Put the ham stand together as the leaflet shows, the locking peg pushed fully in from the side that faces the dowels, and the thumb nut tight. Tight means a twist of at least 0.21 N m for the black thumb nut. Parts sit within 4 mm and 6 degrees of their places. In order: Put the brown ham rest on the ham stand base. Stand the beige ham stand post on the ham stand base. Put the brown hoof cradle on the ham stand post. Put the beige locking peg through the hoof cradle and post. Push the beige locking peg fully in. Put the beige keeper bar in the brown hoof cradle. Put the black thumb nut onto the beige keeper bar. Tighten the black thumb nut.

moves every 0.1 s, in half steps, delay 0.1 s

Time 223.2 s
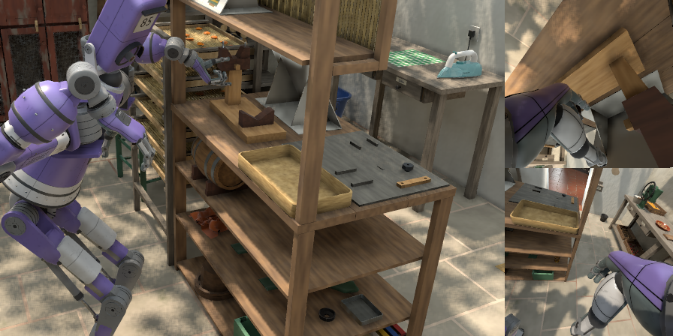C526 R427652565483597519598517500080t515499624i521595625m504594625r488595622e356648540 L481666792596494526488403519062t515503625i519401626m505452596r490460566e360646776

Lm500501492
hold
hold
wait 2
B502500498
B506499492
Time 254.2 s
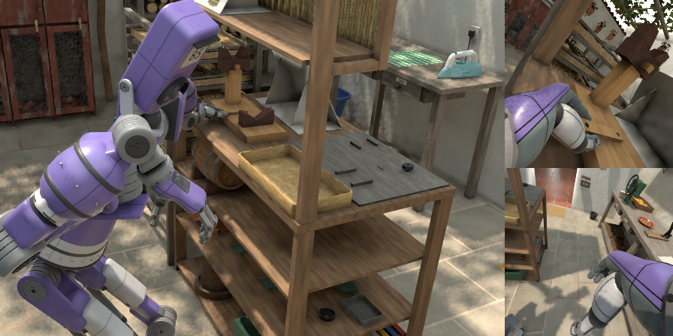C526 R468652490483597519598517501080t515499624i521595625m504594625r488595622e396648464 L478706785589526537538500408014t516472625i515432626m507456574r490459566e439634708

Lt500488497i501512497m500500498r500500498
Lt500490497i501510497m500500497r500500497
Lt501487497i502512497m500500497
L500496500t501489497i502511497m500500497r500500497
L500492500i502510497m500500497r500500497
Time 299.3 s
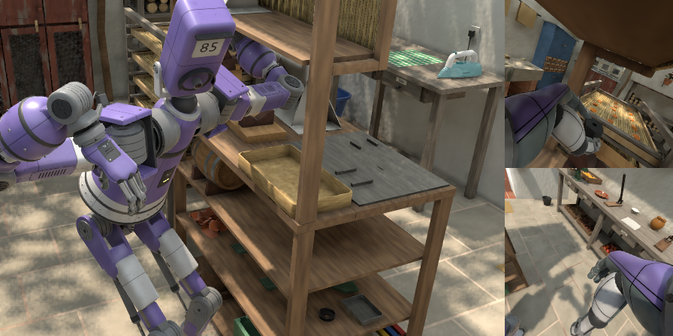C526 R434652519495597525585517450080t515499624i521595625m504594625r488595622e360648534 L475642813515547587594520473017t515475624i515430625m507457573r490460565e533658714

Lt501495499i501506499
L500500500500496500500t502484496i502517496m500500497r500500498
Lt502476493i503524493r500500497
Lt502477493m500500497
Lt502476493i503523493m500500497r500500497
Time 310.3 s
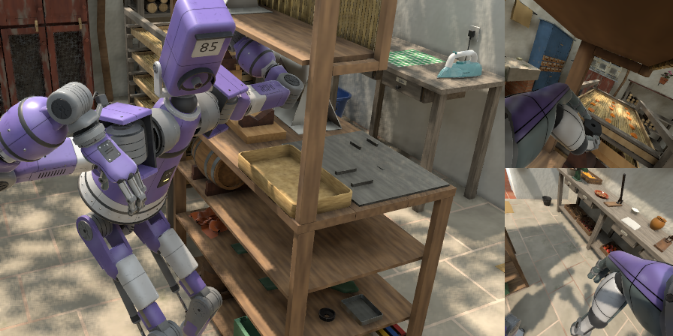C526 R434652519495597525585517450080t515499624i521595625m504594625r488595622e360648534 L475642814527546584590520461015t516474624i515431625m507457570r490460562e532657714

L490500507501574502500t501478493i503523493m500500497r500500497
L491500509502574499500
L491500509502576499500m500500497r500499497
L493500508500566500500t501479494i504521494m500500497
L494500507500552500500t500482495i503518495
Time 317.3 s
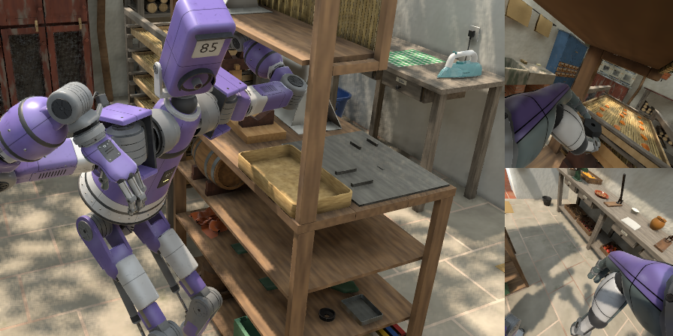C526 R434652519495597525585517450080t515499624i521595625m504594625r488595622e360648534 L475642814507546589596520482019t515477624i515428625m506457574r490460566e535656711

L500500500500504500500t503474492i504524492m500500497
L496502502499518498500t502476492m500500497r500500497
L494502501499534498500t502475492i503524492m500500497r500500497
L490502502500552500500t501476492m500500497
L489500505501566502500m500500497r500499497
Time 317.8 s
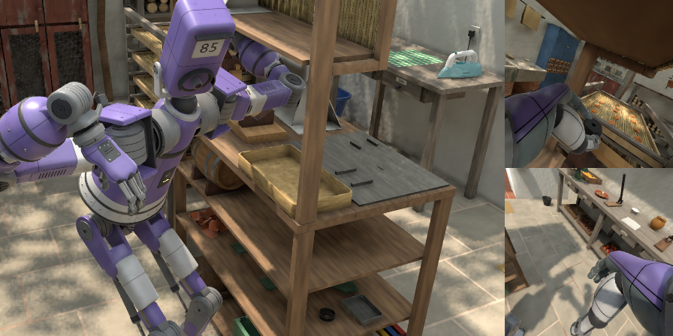C526 R434652519495597525585517450080t515499624i521595625m504594625r488595622e360648534 L475642814521546586592520467015t516473624i516431625m506457569r490460561e534656712

L490500507501572502500t501477493i502523493m500500497r500499497
L491500509500574500500t501478493i502522493m500500497
L491500509500574500500t500480494i502520494m500500497r500499498
L493500508500570500500t501482495i503517495m500499498r500499498
L494500507500560500500t501485496i503515496
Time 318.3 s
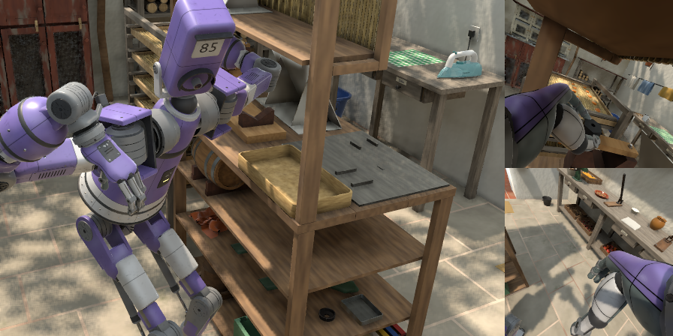C526 R434652519495597525585517450080t515499624i521595625m504594625r488595622e360648534 L474642815569546556553521418015t515474624i515431625m506457564r490458557e514648727

L494502505500546500500t500490498i502510498
Lt500497499i500503499r500500501
L499500498499500498500t499500500i499500500m500501501
L503500496499484498500t500501500i500499500
L501500493500466500500t500501500i500499500
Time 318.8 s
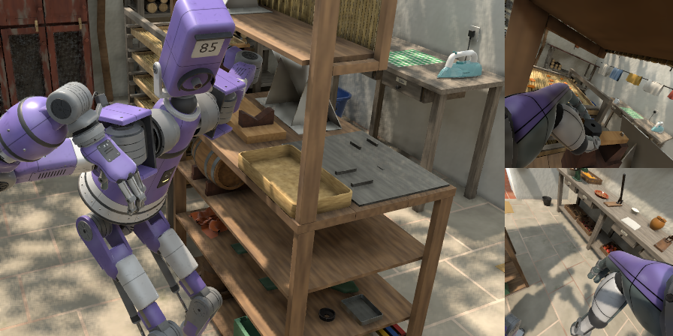C526 R434652519495597525585517450080t515499624i521595625m504594625r488595622e360648534 L474642815580546538532521408018t515475624i514429625m506456564r490458557e499644733

L504500489500438500500t500502500i500498500
L511502486500414500500t500508500i500494500m500500502r500501502
L516502488498406501500t500510500i500493500m500500505r500501505
L515502491498408501500t500497500i501502500m500500509r500502508e603550419
L514498496501422502500
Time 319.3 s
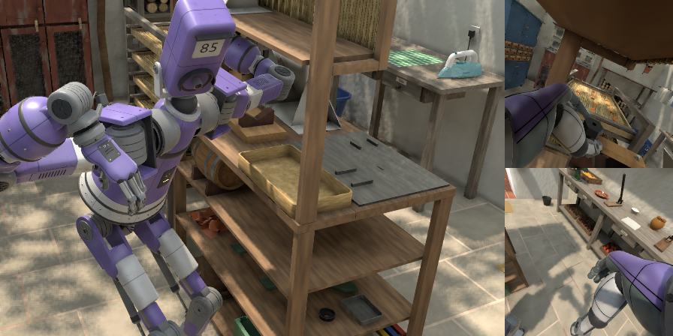C526 R434652519495597525585517450080t515499624i521595625m504594625r488595622e360648534 L475642814540547579582519447029t515484624i515423625m506457568r490459561e525652720

L512498501501438502500t500493500m500499505
L511496504503458501500t500496500i500504500
L505496502504480503500i500504500
Lt500497499i500502500
L501500502498502501500t501487497i501511498m500500498r500499498
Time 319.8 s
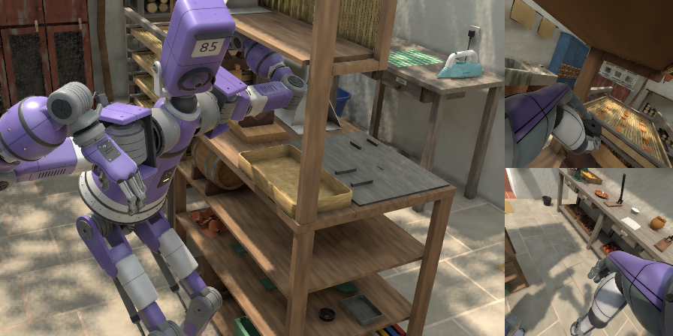C526 R434652519495597525585517450080t515499624i521595625m504594625r488595622e360648534 L475642814505545589596521484018t515476625i515429625m506456574r490460566e535657711

L498502501497516499500t502478493i503520494m500500497r500500497
L494502501499530498500t502476492i503524492m500500497
L490502502500548500500t502476492i503525492m500500497r500500497
L489500505500564500500m500500497r500500497
L488500508500572500500m500500497
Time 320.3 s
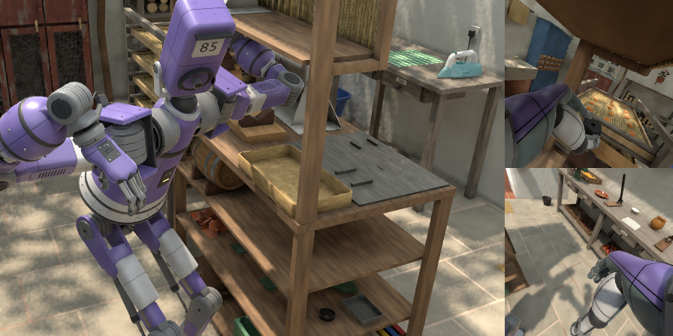C526 R434652519495597525585517450080t515499624i521595625m504594625r488595622e360648534 L475642814529546584589520458015t516473624i515431625m506456570r490460562e533655714

L490500507502574499500t501478493i503523493m500500497r500499497
L491500509502574499500t501480494i503520494m500500497
L491500509500574500500t500482495i503517495m500500497r500499497
L492500506500562500500t500485496i503515496m500500497
L494502505500548500500t500488497i502512497
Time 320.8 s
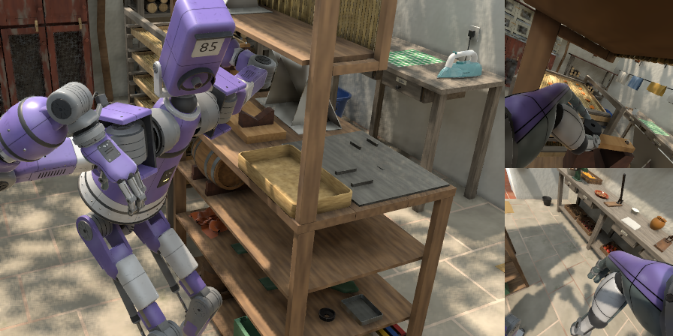C526 R434652519495597525585517450080t515499624i521595625m504594625r488595622e360648534 L474642815574546549545521413015t516474624i515431625m506456566r490459558e510646729

L499500503500526500500t500495499i500504499m500500501r500500501
L500500500500506500500t500500499i499500500
L501500497500488500500t500501500i500499500
L499500494500472500500t500501500i500499500
L504502489500444500500t500502500i500498500
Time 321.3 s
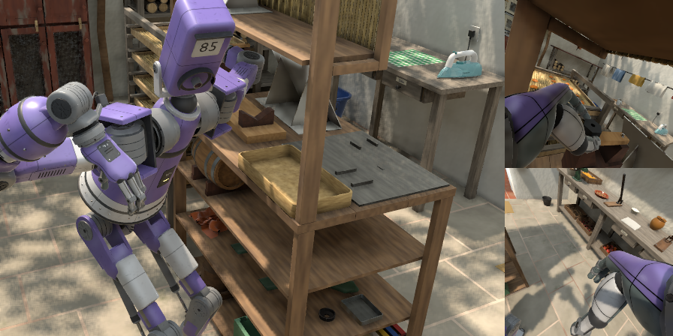C526 R434652519495597525585517450080t515499624i521595625m504594625r488595622e360648534 L474642815578546542536521409018t516476624i514429625m506456566r490459558e501644732

L509502487500418500500t500505500i500495500m500500501r500500501
L516502486500406500500t499509500i500493500m500500504r500501504
L515502491498408501500t499500500i500501500m500500508r500501508
L514498496500420500500t500495500i501505500
L513496500503434501500t500494500i501505500
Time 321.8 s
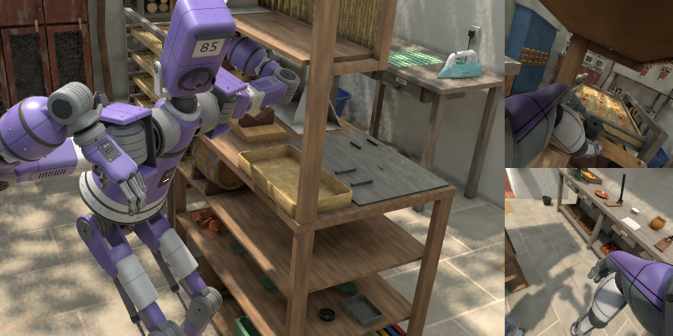C526 R434652519495597525585517450080t515499624i521595625m504594625r488595622e360648534 L475642813530547583588519457025t515481624i514425625m506457572r490460564e529653717

L511496504502456504500t500495500i500504500
L506496504502480504500t499500500i500502500
L501498502501492502500t501494499i501507499m500500499r500500499
Lt501484496i502516496m500500497r500500497
Lt502475492i503523492
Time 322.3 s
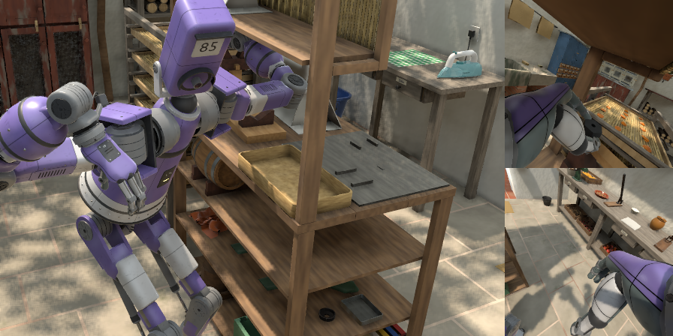C526 R434652519495597525585517450080t515499624i521595625m504594625r488595622e360648534 L475642814506546589596521483018t515476624i515430625m507456573r490460566e536656711

Li503522493m500500497r500500497
Lt502476493i503523493m500500497r500500497
L498500501499510498500m500500497
L496500500499524498500m500500497r500500497
L492502502500544500500t502478493i504522493m500500497r500499497
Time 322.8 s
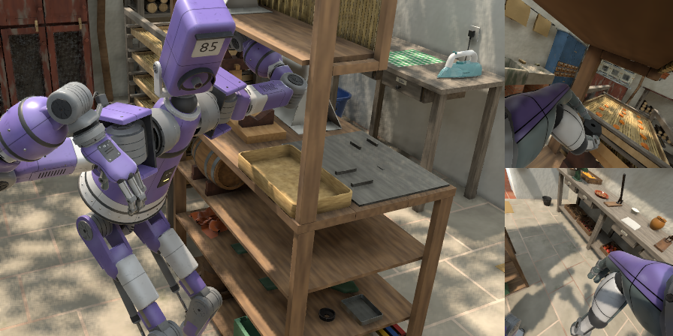C526 R434652519495597525585517450080t515499624i521595625m504594625r488595622e360648534 L475642814511546588595520477015t515474624i515431625m507456568r490460561e535655711

L489502505500560500500t501481495i503519495m500500497
L490502507500570500500t501484496i503517496m500500497r500499497
L490500507500572500500t500485496i502516496m500500497
L491500509500576500500t500486496i502514496m500499498r500499498
L493500510500574500500t500487497i502513497
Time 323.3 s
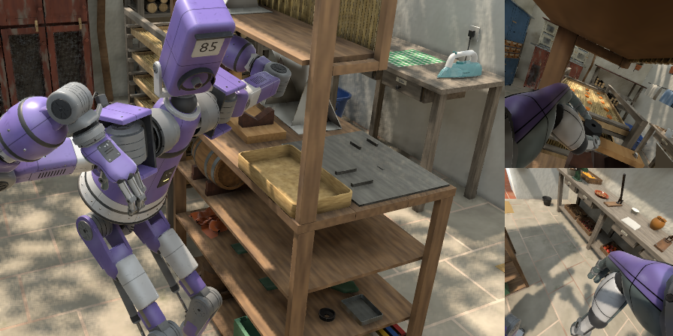C526 R434652519495597525585517450080t515499624i521595625m504594625r488595622e360648534 L474642815557546568568520429016t515474624i515431625m507456564r490458557e523650722

L493502508502564499500i502512497r500499499
L494502505502552499500
L497500504500530500500t500494499i501506499
L500500500t499500500i499500500r500500501
L503500496500490500500t500501500i500499500
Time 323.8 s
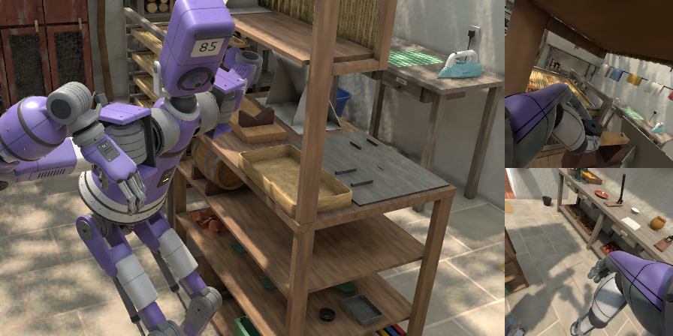C526 R434652519495597525585517450080t515499624i521595625m504594625r488595622e360648534 L474642815581546537530521407017t515476624i515431625m507455563r490457556e499644733

L499502494500474500500t500501500i500498500
L505502491498450501500t500502500i500498500
L508502488498422501500t500504500i500497500
L514500487500408500500t500508500i500493500m500501505r500502504
L516502488500404500500t500503500i500498500m500501509r500502508e617550415
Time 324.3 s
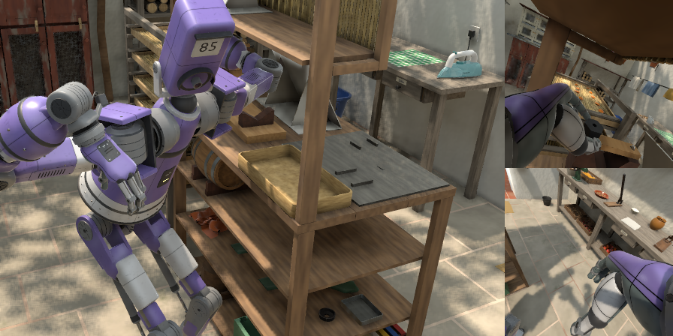C526 R434652519495597525585517450080t515499624i521595625m504594625r488595622e360648534 L474642814557546568568520429023t515479624i515427625m507455563r490457557e516648726

L515500493500414500500t500494500i500505500m499501510r500502509
L513498500501430502500t500493500i500505500
L511494504502452504500t500494500i500505500m500500503
L508494503504474503500
Lt501489498i502512498m500500499r500500498
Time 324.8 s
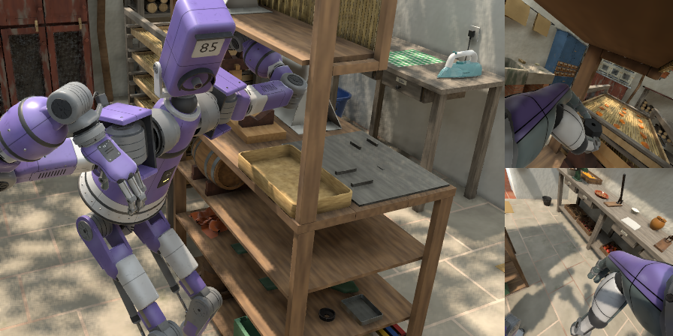C526 R434652519495597525585517450080t515499624i521595625m504594625r488595622e360648534 L475642814507546588596521481018t515476625i515429625m506457574r490460566e535656711

L500500500500500500500t502480494i503520494m500500497r500500497
L497500499498510501500t503475492i504524492
L494500501500524500500t502478493i503521493m500500497r500500497
L492502502499542498500t501478493m500500497r500500497
L488500503500560500500t500479494i502521494m500500497
